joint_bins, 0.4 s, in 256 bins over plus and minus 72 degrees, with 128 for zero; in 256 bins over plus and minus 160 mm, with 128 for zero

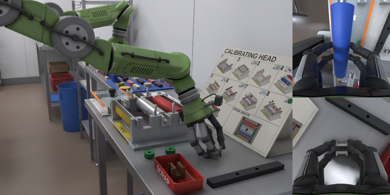R joints -3 -11 62 27 130 76 -43, 565 -281 12, 28 -41 -87, -83 -56 0, 26, tips 18 -20 146, 18 22 147, -18 22 146, -18 -20 146. L joints 12 -20 84 35 120 145 -70, 437 285 142, -21 1 -98, 98 0 -21, 36, tips 18 26 146, 18 -26 146, -18 -26 146, -18 26 146. Torso joints 847. Base. Camera 98 -925 381, 36 89 -27, 93 -38 0

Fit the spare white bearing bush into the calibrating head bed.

128 126 131 129 128 130 126 20 128 133 126 128 121 125 128 122 126 128 135 125 128 128 128 128 128 128 128 43 128 128 128 128 128 128 128 128 128 128 128 128 128 128 128 128
